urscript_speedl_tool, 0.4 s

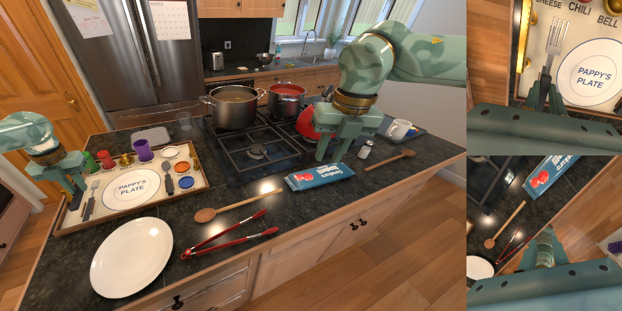R 225 260 318, 1 100 0, 98 -1 -18, 28. L -491 423 359, 0 100 -1, 92 1 38, 19. Base. Head -10 39. Camera 508, 0 63 78, 100 0 0

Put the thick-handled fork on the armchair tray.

speedl(in_tool([0.000, 0.000, 0.000, 0.00, 0.00, 0.00]), a=5) # right
rq_move(190) # right
speedl(in_tool([-0.001, -0.001, 0.113, 0.00, 0.00, 0.00]), a=5) # left
rq_move(255) # left
set_base([0.000, 0.000, 0.000])
set_head([0.00, 0.00])
